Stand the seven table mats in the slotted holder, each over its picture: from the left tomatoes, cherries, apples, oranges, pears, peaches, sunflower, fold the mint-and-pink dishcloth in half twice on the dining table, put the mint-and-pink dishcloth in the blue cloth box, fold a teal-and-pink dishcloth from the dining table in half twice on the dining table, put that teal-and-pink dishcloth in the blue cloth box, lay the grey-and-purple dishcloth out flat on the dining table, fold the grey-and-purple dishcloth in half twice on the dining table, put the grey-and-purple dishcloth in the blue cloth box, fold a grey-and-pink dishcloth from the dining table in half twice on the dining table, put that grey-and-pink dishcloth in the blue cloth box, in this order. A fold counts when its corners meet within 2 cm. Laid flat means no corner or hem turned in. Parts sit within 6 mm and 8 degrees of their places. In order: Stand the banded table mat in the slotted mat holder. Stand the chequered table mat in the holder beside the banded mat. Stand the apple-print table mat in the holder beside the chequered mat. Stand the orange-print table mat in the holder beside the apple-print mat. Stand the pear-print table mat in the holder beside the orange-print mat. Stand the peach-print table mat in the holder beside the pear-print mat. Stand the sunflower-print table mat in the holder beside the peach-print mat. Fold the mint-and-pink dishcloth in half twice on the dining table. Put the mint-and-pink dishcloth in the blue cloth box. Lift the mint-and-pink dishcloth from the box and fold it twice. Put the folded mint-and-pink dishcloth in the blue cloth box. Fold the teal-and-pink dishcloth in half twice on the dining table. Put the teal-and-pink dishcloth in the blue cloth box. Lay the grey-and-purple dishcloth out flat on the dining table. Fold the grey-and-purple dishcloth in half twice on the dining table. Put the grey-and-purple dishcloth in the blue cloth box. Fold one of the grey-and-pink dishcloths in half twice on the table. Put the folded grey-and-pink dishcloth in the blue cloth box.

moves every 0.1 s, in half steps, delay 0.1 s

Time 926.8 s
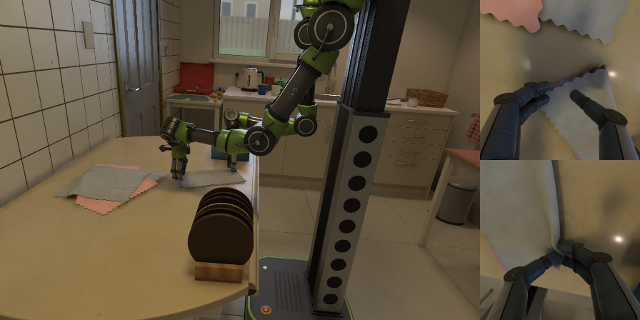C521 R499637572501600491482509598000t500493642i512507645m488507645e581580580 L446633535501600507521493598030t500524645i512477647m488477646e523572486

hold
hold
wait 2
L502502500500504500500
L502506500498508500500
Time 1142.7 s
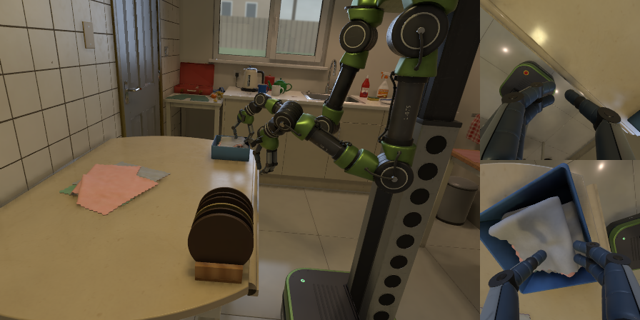C521 R511616632487599504593514466040t500471646i512528646m488528647e602579572 L526603496493599511445487582014t500516645i512485647m488485647e616581449

R513470495
R515462492502496500500
R519456490502492500500
R524448487502488502500
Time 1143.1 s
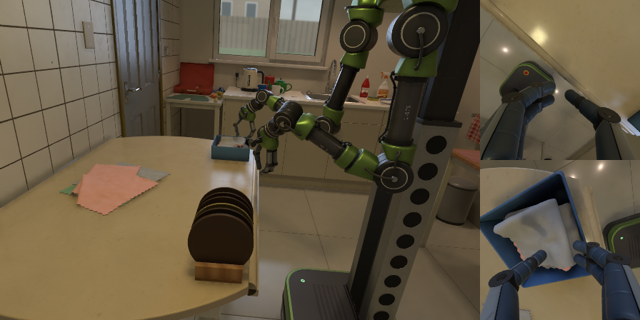C521 R512611631486599505593514467040t500471646i512528646m488528647e603580572 L526603496493599511445487582014t500516645i512485647m488485647e616581449

R526446485500486504500
R528444483500486504500
R526448485502486502500
R522458489502488502500
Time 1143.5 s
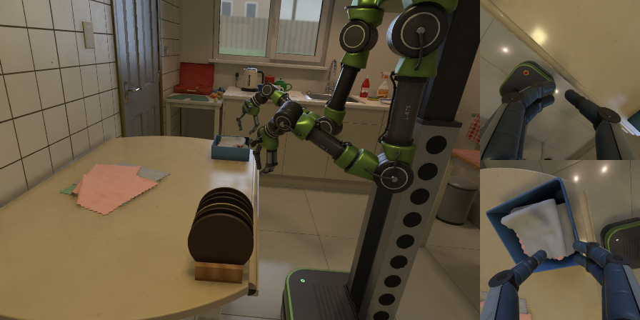C521 R517602629484599504595516474040t500471646i512528646m488528647e605580571 L526603496493599511445487582014t500516645i512485647m488485647e616581449

R513470492
R509482495
R504492497500498500500
R502496498
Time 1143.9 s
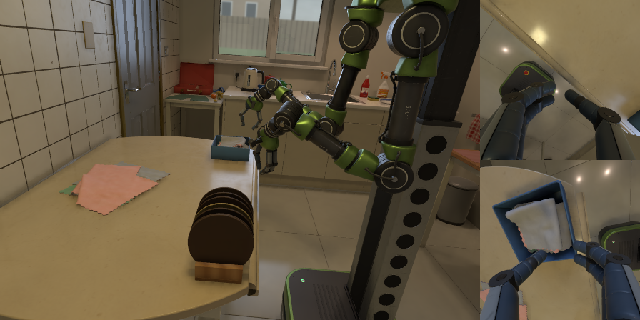C521 R519597628483598504596517479040t500471646i512528646m488528647e606580571 L526603496493599511445487582014t500516645i512485647m488485647e616581449

hold
hold
R504498498t500492500i500509500m500508500 L504498498t500509500i500492500m500492500
R506496497t500483500i500517500m500517500 Lt500517500i500483500m500483500
R513492495t500476500i500524500m500524500 L506496499t500524500i500476500m500476500
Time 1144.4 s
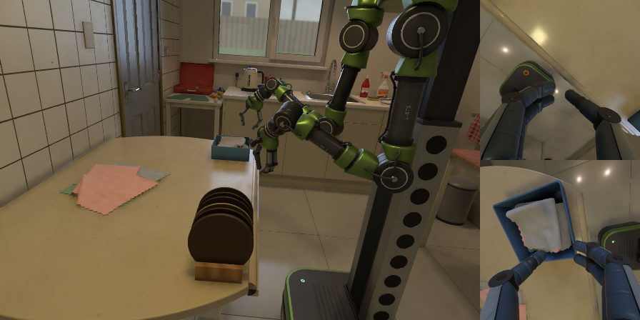C521 R519597628483598504596517479047t500467646i512532646m488531647e606580570 L526603496493599511445487582021t500520645i512481647m488481647e616581449

R517490494t500474500i500527500m500527500 L506494497t500526500i500473500m500473500
R521488492t500475500i500526500m500523500 L508492497t500527500i500472499m500472500
R523486493t500476498i500524498m500527497 L510492497t500528500i500472499m500472500
R525486493t500473491i500527491m500528491 L512492497t500528499i500472499m500472499
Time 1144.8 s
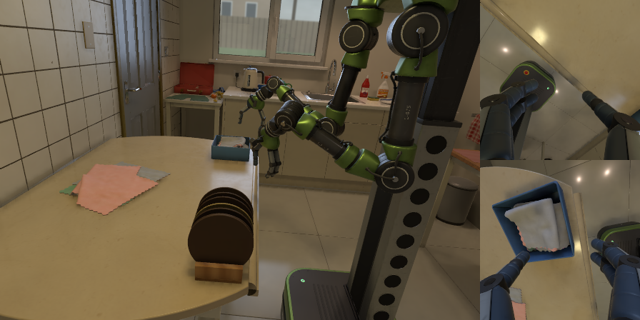C521 R521596627483598504596517479110t500436646i512563647m488562647e607580569 L527602496493599511445486582085t500552646i512450647m488450647e617581449

R527486491t500472485i500529486m500530486 L512492497t500519499m500481499
R527486491t500473483i500528484m500527484 L510490497
R525486491i500519488 L510490497
R525484491 L510490497
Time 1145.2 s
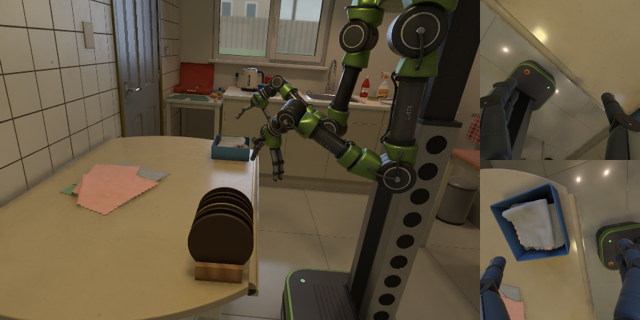C521 R526593625483598504596517479126t500400629i512599631m488599631e609581568 L529600496493599511445486582126t500575645i512426646m488426646e618580448

R525484491 L512492497
R527484491 L510492497
R527486491 L510492497
R527486491 L510490497
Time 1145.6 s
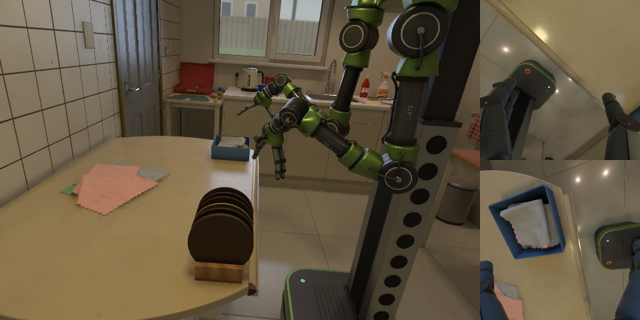C521 R530591624483598504596518479126t500397627i512602629m488602629e611581566 L530599496493599511445486582126t500575645i512426646m488426646e619580448

R525486491 L512490497
R525484493 L512492497
R525486493 L512492497
R527486491 L510492497
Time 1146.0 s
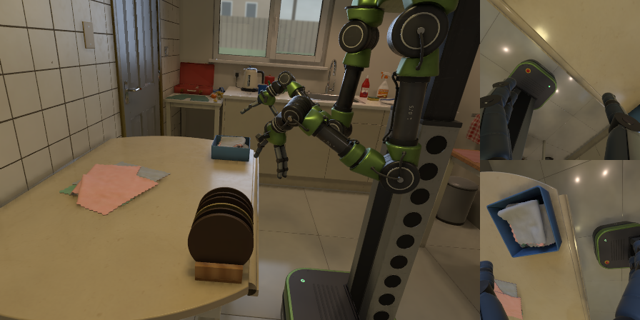C521 R534589623483598504596518479126t500397627i512602629m488602629e613581564 L532598495493599511445486582126t500575645i512426646m488426646e620580448

R525486491 L510490497
R523486491 L510492497
R521488492 L508492497
R517490494 L508494497
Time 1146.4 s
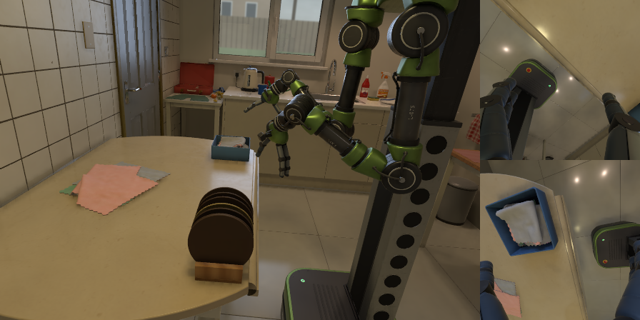C521 R538587622483598504596517479126t500397627i512602629m488602629e615581563 L534597495493599511445487582126t500575645i512426646m488426646e621580447

R512494497
R508496497
hold
hold
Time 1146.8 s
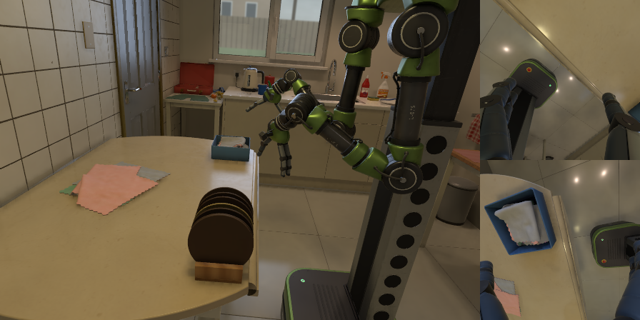C521 R540586621483598504596517479126t500397627i512602629m488602629e615581562 L534596495493599511445487582126t500575645i512426646m488426646e621580447

hold
hold
hold
hold
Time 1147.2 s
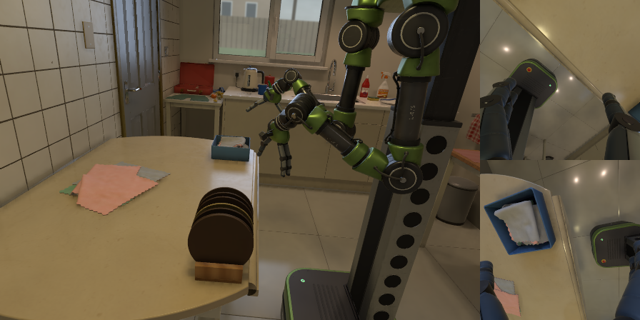C521 R540586621483598504596517479126t500397627i512602629m488602629e615581562 L534596495493599511445487582126t500575645i512426646m488426646e621580447

hold
hold
hold
hold
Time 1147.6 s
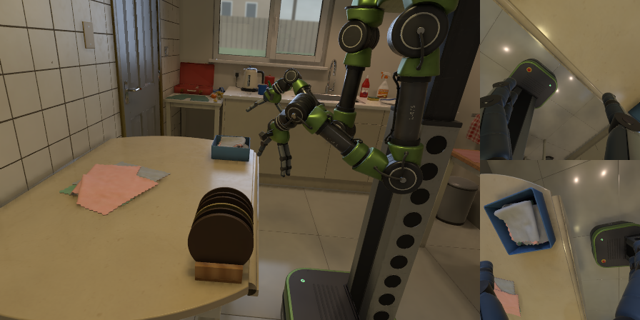C521 R540586621483599504596517479126t500397627i512602629m488602629e615581562 L534596495493599511445487582126t500575645i512426646m488426646e621580447

done
